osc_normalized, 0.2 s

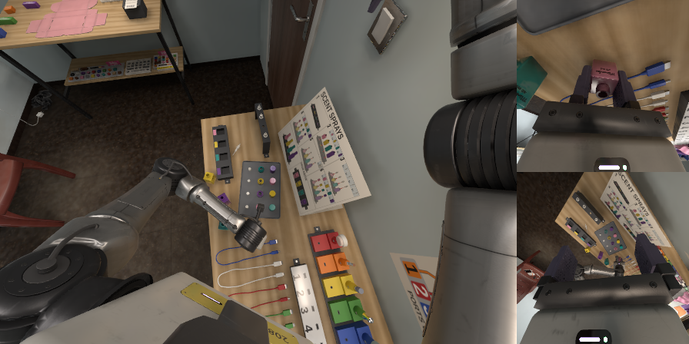R 640 44 591, 22 10 -97, 0 -99 -10, 94. L 210 47 33, 0 0 -100, -9 -100 0, 36. Base. Head 24 69. Camera 211 23 750, 33 15 -93, 40 -91 0

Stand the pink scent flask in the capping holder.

[0.000, 0.000, 0.000, 0.000, 0.000, 0.000, -1.00, 0.000, 0.000, 0.000, 0.000, 0.000, 0.000, 0.45, 0.000, 0.000, 0.000, 0.000, 0.000]
